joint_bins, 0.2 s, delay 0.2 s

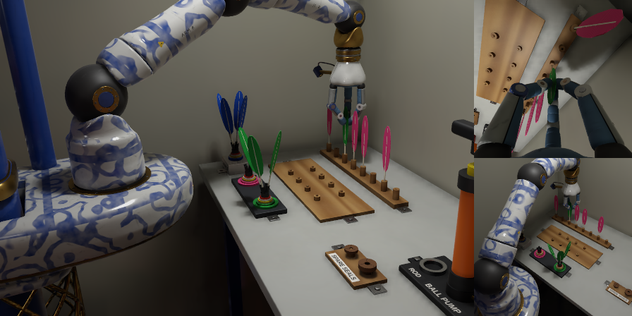R joints -11 55 -7 55 6 71 12, 666 78 130, -1 -1 -100, 99 -13 0, 1, tips 0 -10 147, 6 4 147, -7 5 146. Torso joints 533. Base. Camera -19 -911 475, 34 88 -35, 92 -38 -6

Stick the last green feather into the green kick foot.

129 123 128 122 127 138 126 0 128 128 128 128 128 128 128 128 128 128 128 128 128
